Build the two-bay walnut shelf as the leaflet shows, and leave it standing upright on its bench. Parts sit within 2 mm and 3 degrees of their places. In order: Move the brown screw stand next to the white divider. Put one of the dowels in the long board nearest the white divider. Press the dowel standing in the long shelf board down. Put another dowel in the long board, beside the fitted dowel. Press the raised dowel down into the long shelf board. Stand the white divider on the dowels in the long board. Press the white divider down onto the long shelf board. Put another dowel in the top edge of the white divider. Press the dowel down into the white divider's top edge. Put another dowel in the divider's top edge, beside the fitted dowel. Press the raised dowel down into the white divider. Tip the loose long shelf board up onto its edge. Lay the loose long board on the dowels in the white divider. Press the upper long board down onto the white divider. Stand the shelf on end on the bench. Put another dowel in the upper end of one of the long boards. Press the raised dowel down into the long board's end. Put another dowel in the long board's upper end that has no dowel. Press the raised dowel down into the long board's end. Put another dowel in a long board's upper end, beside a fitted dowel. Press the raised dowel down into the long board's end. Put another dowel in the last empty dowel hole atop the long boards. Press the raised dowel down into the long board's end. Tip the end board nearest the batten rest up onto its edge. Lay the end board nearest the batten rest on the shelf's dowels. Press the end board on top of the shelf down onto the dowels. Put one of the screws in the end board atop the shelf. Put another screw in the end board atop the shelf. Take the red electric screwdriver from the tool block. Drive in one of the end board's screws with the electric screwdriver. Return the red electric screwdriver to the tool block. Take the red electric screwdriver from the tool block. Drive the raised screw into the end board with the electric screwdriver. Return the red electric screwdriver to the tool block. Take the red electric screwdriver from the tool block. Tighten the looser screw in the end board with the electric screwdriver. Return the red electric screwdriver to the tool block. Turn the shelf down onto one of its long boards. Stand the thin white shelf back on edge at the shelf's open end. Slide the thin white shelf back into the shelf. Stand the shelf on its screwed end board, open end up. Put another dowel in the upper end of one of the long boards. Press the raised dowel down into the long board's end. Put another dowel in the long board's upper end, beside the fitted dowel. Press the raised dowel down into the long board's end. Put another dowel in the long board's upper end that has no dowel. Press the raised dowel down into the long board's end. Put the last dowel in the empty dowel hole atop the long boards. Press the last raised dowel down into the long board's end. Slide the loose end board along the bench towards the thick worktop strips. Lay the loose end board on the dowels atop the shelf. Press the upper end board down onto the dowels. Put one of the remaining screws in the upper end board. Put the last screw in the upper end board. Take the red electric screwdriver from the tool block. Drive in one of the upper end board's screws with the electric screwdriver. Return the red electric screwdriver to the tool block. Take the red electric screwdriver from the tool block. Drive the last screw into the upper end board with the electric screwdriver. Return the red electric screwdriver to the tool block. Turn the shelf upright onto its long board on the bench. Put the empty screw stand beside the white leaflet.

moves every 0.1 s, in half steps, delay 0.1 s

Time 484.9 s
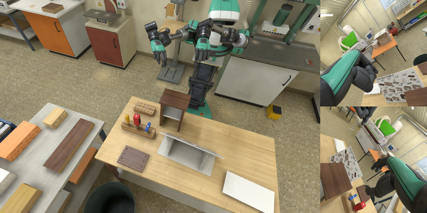C552 R507664455505594466534466412047t515518624i524579625m506580625r490540566l478539560e514679553 L558639431491590457514543589000t521456580i517453624m506456575r490460566l478461560e626647519

R458604527510520497500t500509500i500488500m500488500 Le497502504
R460604527510518497500t500509500i500488500m500488500
R458602527510518497500t500499500i500499500m500499500
R458604525510520499500t500503499i500498499m500498499r500500498l501501498
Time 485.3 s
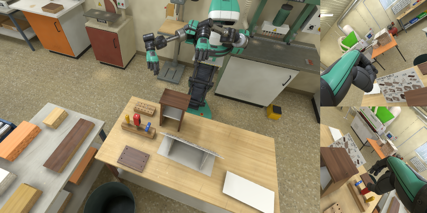C552 R498686461503596472520473406025t515527625i524566626m506567625r490540566l478539560e508692564 L558639431491590457514543589000t521456580i517453624m506456575r490460566l478461560e626647520

R458604525510520499500t500503500i500497500m500496500r501500500l501500500
R458604525510520497500m500495500r500500501
R456602526510520497500t500503500m500496500r500500501l500500501
R456602526510518497500t500504499i500498499r500500499l500501500
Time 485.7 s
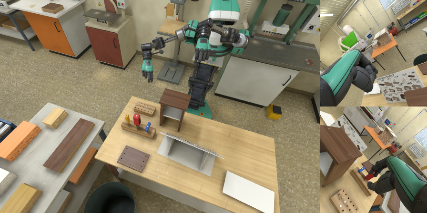C552 R489709467500598480505480402019t515529624i524563626m506564625r490540566l479539560e506699574 L558639431491590457514543589000t521456580i517453624m506456575r490460566l478461560e626647519

R458602525510518499500t500501500i500499500r499500500e493520535
R458604525510520499500t500501500i500499500r500500499e496516532 Le498502502
R458604525510520499500t500501500i500499500m500499500r500500498l500500498
R456604526510520497500t500500501i500501500r500500501l500499500
